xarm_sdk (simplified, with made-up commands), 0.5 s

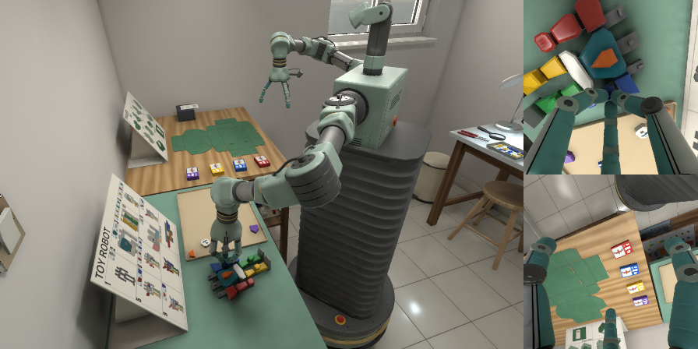R 441 -101 310, 0 0 -100, 0 100 0, 142, tips 0 -82 147, 71 41 147, -71 41 147. L 219 588 47, 5 12 -99, 38 92 13, 5, tips 0 9 147, 11 -6 147, -9 -5 147. Base. Camera -230 1049 748, 47 -70 -54, -83 -55 -1
right.set_servo_cartesian([441.1, -101.4, 309.8, -180.0, -0.2, 179.9])
right.set_gripper_position(850)
right.move_thumb(0.0, -81.8, 146.7)
right.move_index(70.7, 40.8, 146.7)
right.move_middle(-70.7, 40.8, 146.7)
left.set_servo_cartesian([219.1, 588.1, 47.3, 172.7, 0.1, 157.5])
left.set_gripper_position(29)
left.move_thumb(0.0, 8.9, 146.8)
left.move_index(10.7, -6.4, 146.6)
left.move_middle(-8.7, -4.7, 147.0)
base.move(0.0, 0.0, 0.0)

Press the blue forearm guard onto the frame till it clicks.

right.set_servo_cartesian([441.0, -101.5, 309.8, -179.9, -0.2, 179.9])
left.set_servo_cartesian([217.3, 583.5, 38.2, 179.9, -0.1, 157.5])
left.set_gripper_position(0)
left.move_thumb(0.0, 2.6, 145.9)
left.move_index(3.8, -2.2, 145.3)
left.move_middle(-1.5, -0.9, 145.5)
